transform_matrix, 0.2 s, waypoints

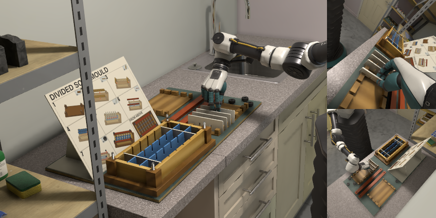R 439 -518 64, 2 4 -100, 38 93 4, 1, tips 15 38 125, 24 55 125, 7 54 126, -10 40 66, -21 39 60. Base. Camera 328 1241 815, 16 -91 -39, -99 -15 -6
matrix: -0.927 0.376 0.018 0.439 0.376 0.926 0.039 -0.518 -0.002 0.043 -0.999 0.064; gripper: 0.001; thumb: 0.015 0.038 0.125; index: 0.024 0.055 0.125; middle: 0.007 0.054 0.126; ring: -0.010 0.040 0.066; little: -0.021 0.039 0.060
base: 0.000 0.000 0.000

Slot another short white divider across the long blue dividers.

matrix: -0.926 0.376 0.017 0.439 0.377 0.926 0.038 -0.518 -0.001 0.042 -0.999 0.063; gripper: 0.000; thumb: 0.015 0.042 0.124; index: 0.024 0.053 0.125; middle: 0.006 0.052 0.124; ring: -0.010 0.041 0.066
